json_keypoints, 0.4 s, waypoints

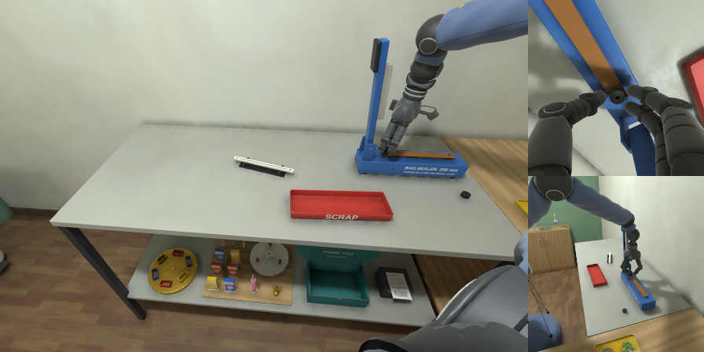R 604 -748 103, 3 4 -100, -45 89 3, 32, tips 0 -28 177, 15 27 178, -15 26 178. Camera 131 -44 589, 69 -32 -65, -42 -91 0
{"arm": {"points": [600.6, -753.8, 222.3, 615.7, -771.7, 101.8, 592.6, -725.2, 103.2], "thumb": [0.0, -27.8, 176.8], "index": [15.2, 26.7, 177.7], "middle": [-15.2, 26.4, 178.0]}}

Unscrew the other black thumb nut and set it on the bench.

{"arm": {"points": [598.7, -753.8, 222.0, 592.5, -772.6, 100.8, 611.2, -723.8, 103.5], "thumb": [0.0, -28.0, 176.9], "index": [15.2, 27.1, 177.8], "middle": [-15.2, 26.7, 177.7]}}
